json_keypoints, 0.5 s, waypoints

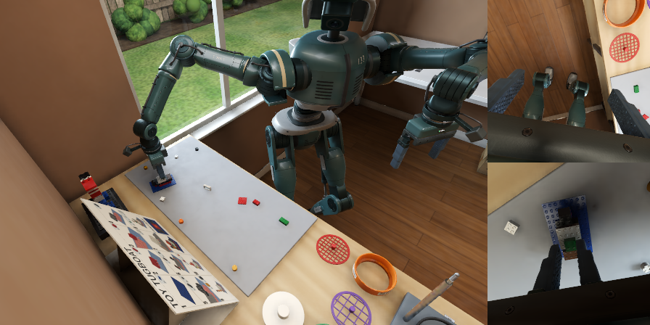R 46 -676 70, 0 0 -100, -97 -23 0, 21. L 475 21 311, 0 0 -100, 0 -100 0, 110. Base. Camera 851 -540 797, -71 18 -68, 28 96 -4
{"right": {"points": [45.4, -676.3, 190.0, 65.6, -671.7, 70.1, 26.0, -681.2, 70.0]}, "left": {"points": [475.0, 21.0, 430.8, 475.1, -44.1, 310.9, 475.0, 85.9, 310.8]}, "base": [0.0, 0.0, 0.000]}

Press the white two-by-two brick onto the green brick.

{"right": {"points": [114.5, -687.0, 177.1, 130.5, -670.9, 57.0, 97.4, -702.5, 57.1]}, "left": {"points": [475.1, 20.7, 430.4, 475.2, -44.3, 310.4, 475.1, 85.7, 310.4]}, "base": [0.0, -0.1, 0.000]}
